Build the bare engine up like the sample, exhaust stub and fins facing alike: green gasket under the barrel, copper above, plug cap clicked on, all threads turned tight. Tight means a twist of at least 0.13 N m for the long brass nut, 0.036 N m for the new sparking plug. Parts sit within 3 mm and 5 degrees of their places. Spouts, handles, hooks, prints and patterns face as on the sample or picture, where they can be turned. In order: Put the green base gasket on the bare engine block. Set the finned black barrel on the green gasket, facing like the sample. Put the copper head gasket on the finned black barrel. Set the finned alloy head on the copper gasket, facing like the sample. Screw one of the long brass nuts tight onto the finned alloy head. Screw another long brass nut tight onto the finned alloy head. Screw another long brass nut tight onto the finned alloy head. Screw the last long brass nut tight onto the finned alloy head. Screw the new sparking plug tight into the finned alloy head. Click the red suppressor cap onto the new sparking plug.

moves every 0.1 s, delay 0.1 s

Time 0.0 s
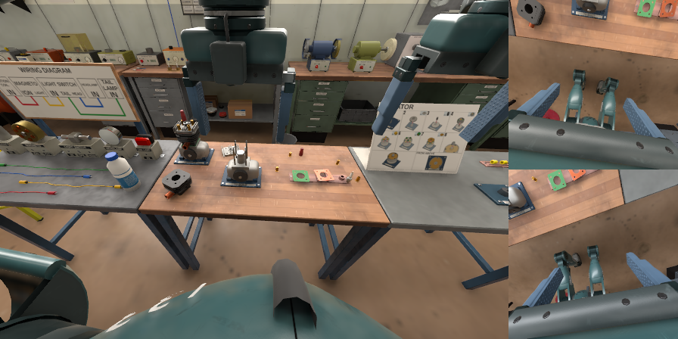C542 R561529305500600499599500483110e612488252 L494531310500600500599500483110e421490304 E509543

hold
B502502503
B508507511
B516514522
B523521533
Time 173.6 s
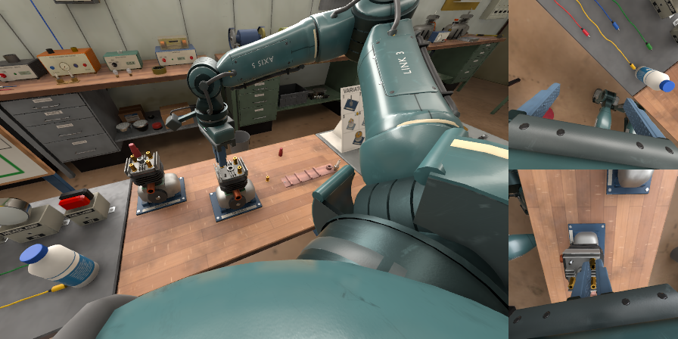C545 R477578340501600499450501586010e549503341 L366557238500600500563499578110e381522167 E460545

R500500500500518500500
R500500500500507500500
hold
hold
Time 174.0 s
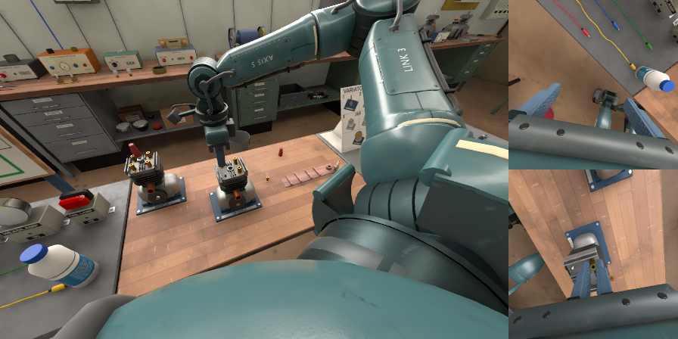C545 R477578340501600499474501597010e549502341 L366557238500600500563499578110e381522167 E460545

R500500500500501500510
hold
hold
hold
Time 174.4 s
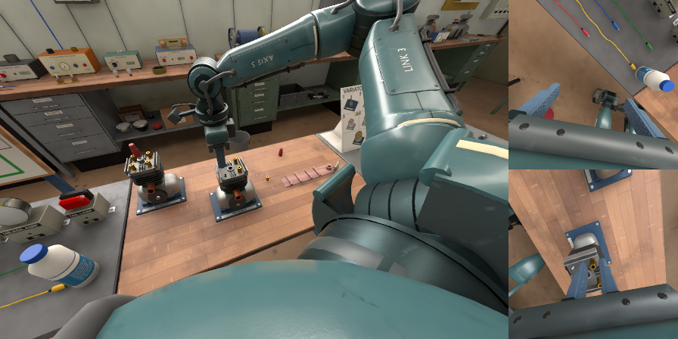C545 R477578340501600499475501597020e549502341 L366557238500600500563499578110e381522167 E460545

R501498501500499500500
R504493502500497500500
R513491507500489500500
R525493514500477500500
R537497521500466500503
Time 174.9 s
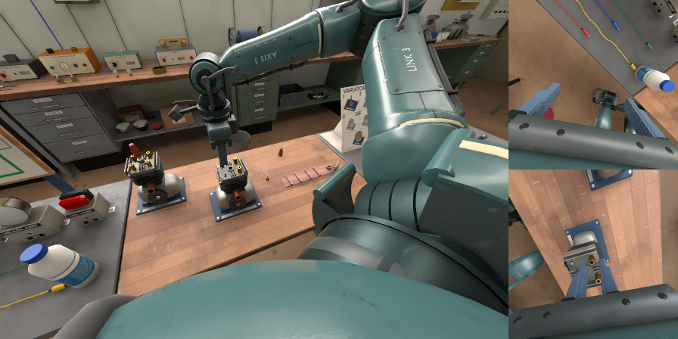C545 R480576341501600499468501595020e552502341 L366557238500600500563499578110e381522167 E460545

R546498525500459500500e549532497
R549500527501454500500
R548504527501452500500
R542511524501450500500
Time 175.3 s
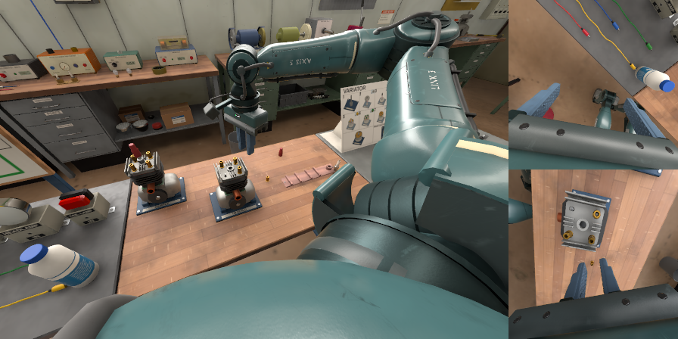C545 R497575351500600499423500564023e571513339 L366557238500600500563499578110e381522167 E460545

R533522519501450499500
R522536513501450499500
R511547507501451500500
R505550503500454500503
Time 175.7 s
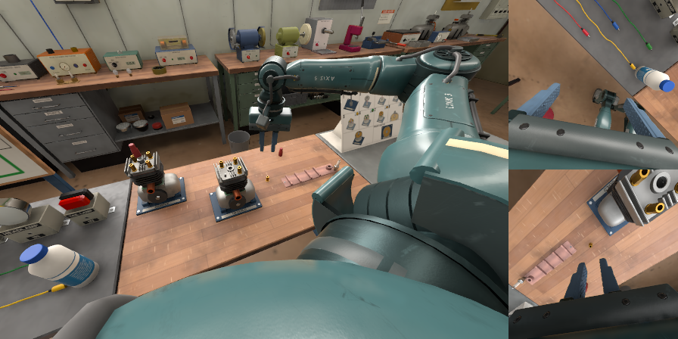C545 R512584359500600500400500498023e582523335 L366557238500600500563499578110e381522167 E460545

R501547501500460500500e497514504
R499538501501469500500
R499525500501479500500
R499512500501488500500
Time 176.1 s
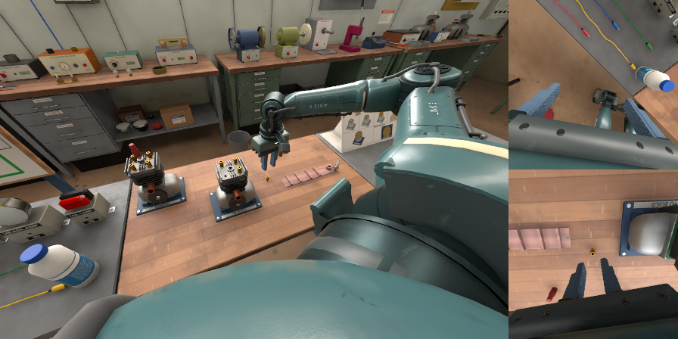C545 R513603359500600500417500444026e581529336 L366557238500600500563499578110e381522167 E460545

R500505500
hold
hold
hold
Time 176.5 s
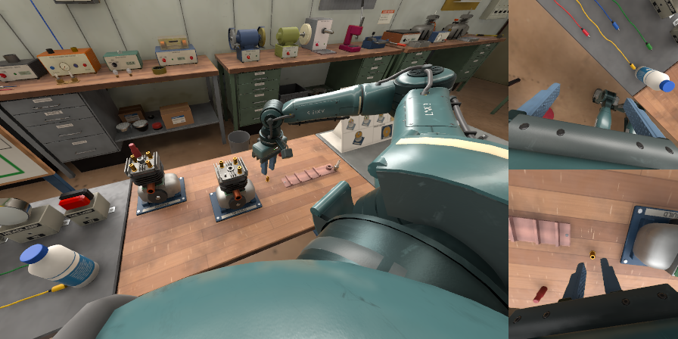C545 R513607359500600500424500435026e581529337 L366557238500600500563499578110e381522167 E460545

R500502500500494500500
R500505500500486500500
R501509500500474500500
R501512500500465500500
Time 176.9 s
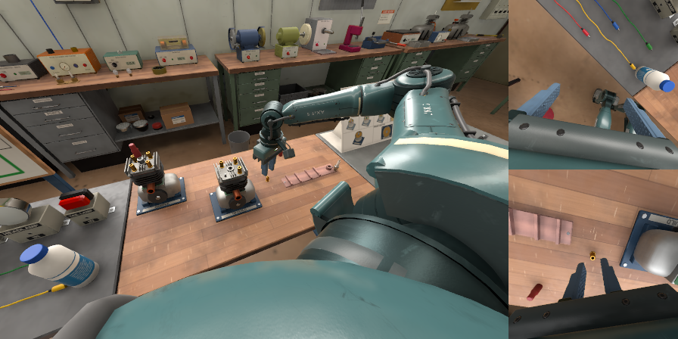C545 R513608359500600500433500426026e581529337 L366557238500600500563499578110e381522167 E460545

R501515500500461500500
R500517500500462500500
R500514500500472500500
R500510500500482500500
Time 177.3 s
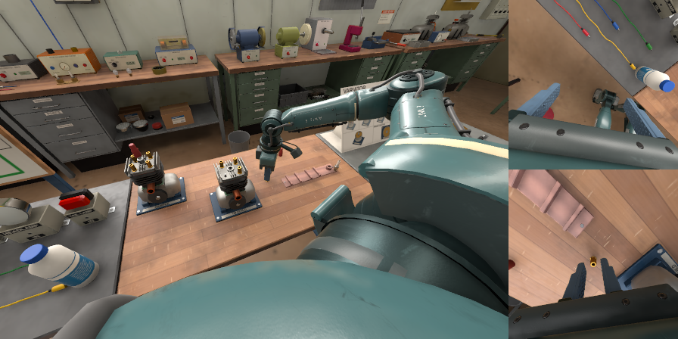C545 R514615359500600500481500402026e580531337 L366557238500600500563499578110e381522167 E460545

R500505500500492500500
R500502500
hold
hold
R500500500500500500494
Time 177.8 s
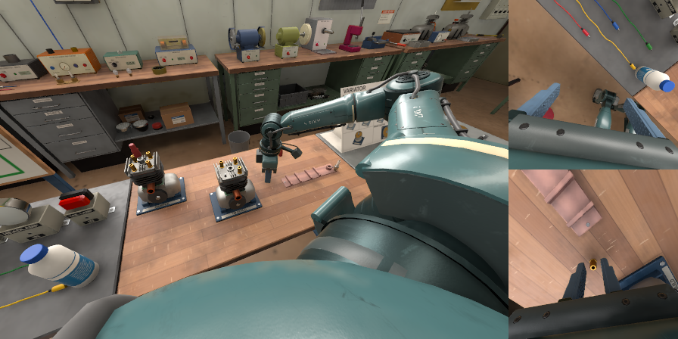C545 R514616359500600500491499400026e579532338 L366557238500600500563499578110e381522167 E460545

hold
R500500500500500500494
hold
R500500500500500500495
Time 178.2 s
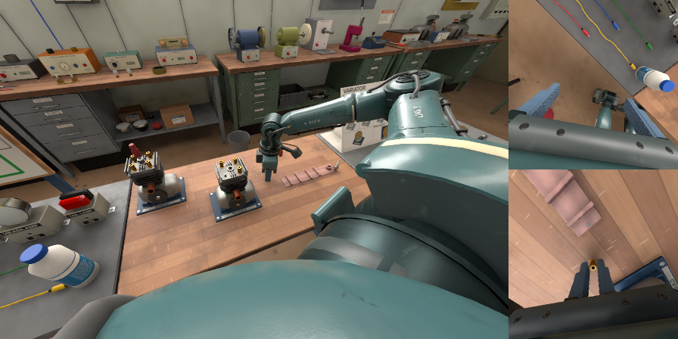C545 R514616359500600499491499400015e579532338 L366557238500600500563499578110e381522167 E460545

hold
R500500500500500500497
hold
R500500500500500500497
R500500500500500500497
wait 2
R500494500500498500500
R500487500500495500500
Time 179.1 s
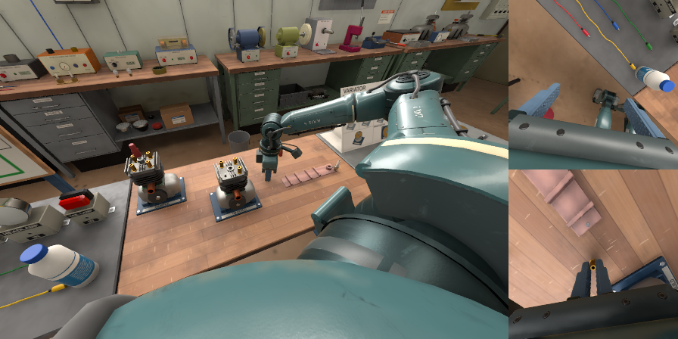C545 R514616359500600499492499400010e579532338 L366557238500600500563499578110e381522167 E460545

R500476500501486500500
R500466500501477500500
R501456499500470500500
R501449499500465500500
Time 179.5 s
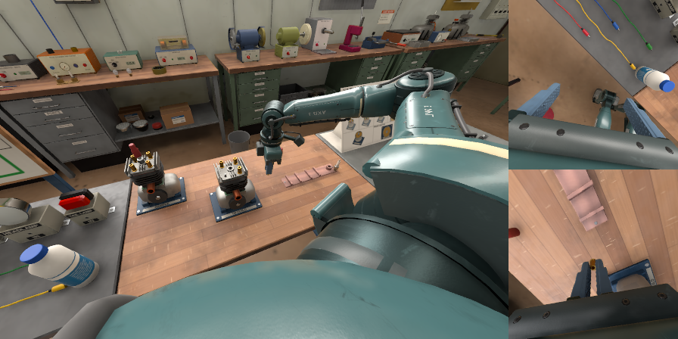C545 R514605359499600500516500401010e581530336 L366557238500600500563499578110e381522167 E460545

R501446499500462500500
R500445500500461499500
R500446500500461499500
R500446499500462500500
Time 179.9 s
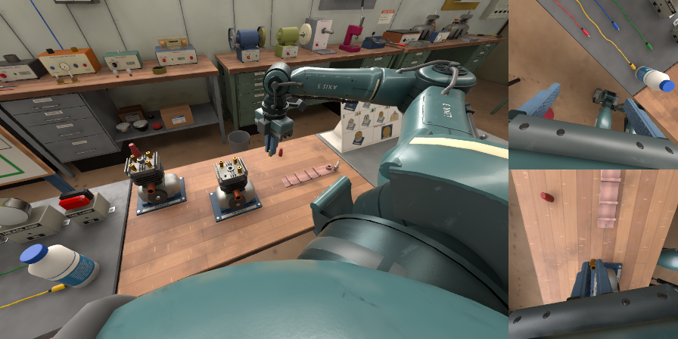C545 R514582359500600500564500423010e584527334 L366557238500600500563499578110e381522167 E460545

R499446498500461500500e495485501
R496447496500459500500
R489454490501456499500
R481462483501454500500
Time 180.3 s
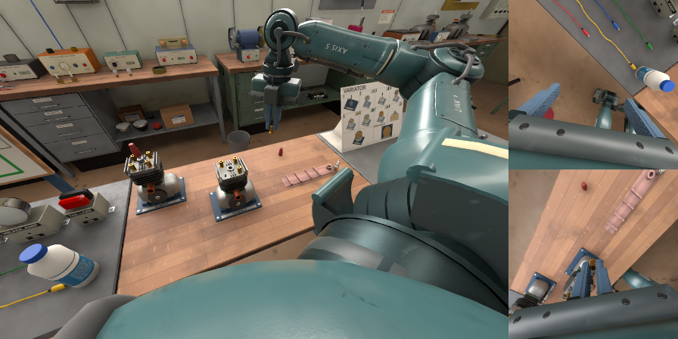C545 R512560358499600499596501471010e583522334 L366557238500600500563500578110e381522167 E460545

R472474475500454499500
R465485469500456499500e472481510
R460495465500458499500e469481510
R460500464500460500500e467483509
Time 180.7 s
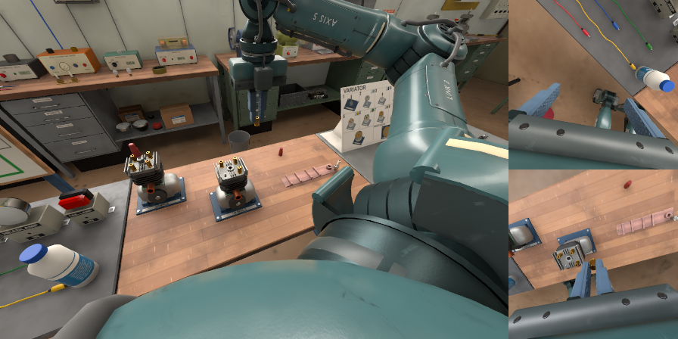C545 R500550347500600500594500535010e573515338 L366556238500600500563500578110e381522167 E460545

R460506465499460500500
R463512468499459500500
R472526476499458500500
R482538485500458501500
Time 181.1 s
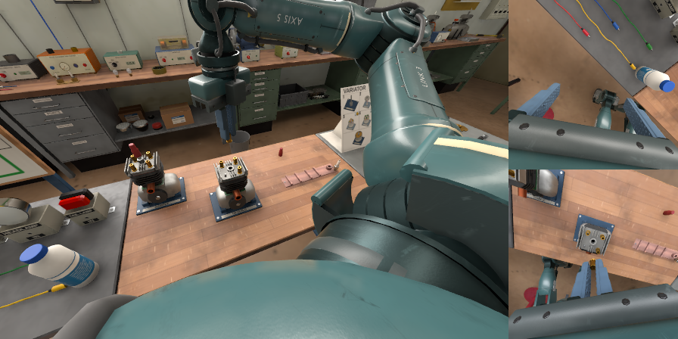C545 R484554334501600499558500581010e559510342 L366557238500600500563499578110e381522167 E460545

R492543493500463501500e493516506
R498539498500470500500e498514504
R500528500500479500500
R500518501500487500500
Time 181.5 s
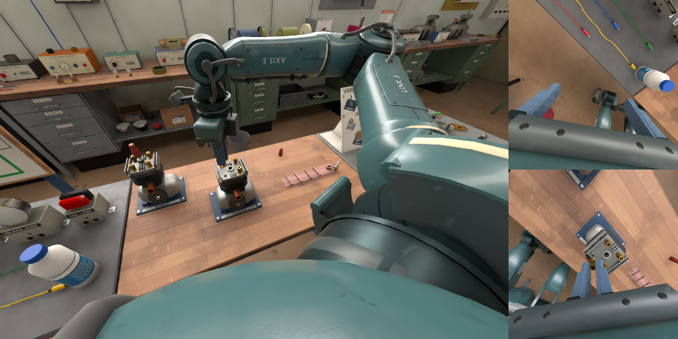C545 R481570331501600499512501599010e554515345 L366557238500600500563499578110e381522167 E460545

R500508501
hold
hold
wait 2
R500503499
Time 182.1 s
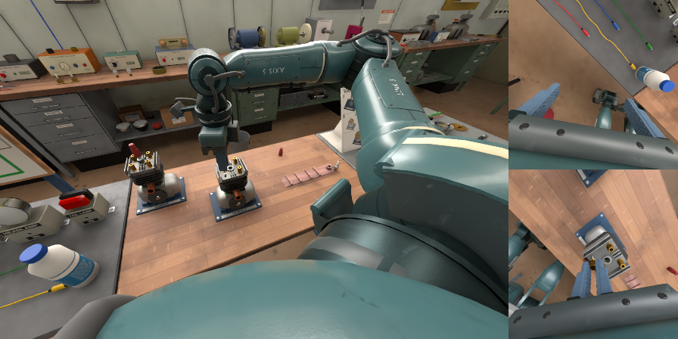C545 R481573331501600499505501600010e554518346 L366557238500600500563499578110e381522167 E460545

R500506499
R500508499
R500507500
R500507500
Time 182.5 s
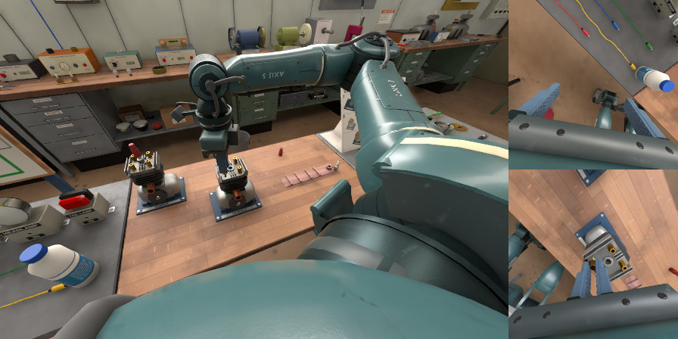C545 R481576331501600499505501600010e553518346 L366557238500600500563499578110e381522167 E460545

R500506500
hold
R500501500500500500497
hold
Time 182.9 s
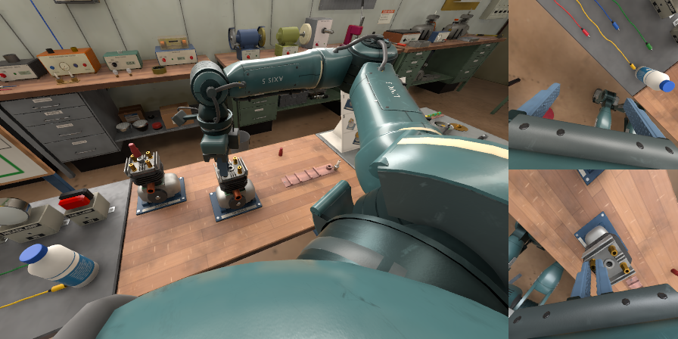C545 R481578331501600499505501600010e553519346 L366557238500600500563499578110e381522167 E460545

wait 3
R500499500500514500500
R500499500500531500500
R500499500500545500500e501495499
R500499500500553500500
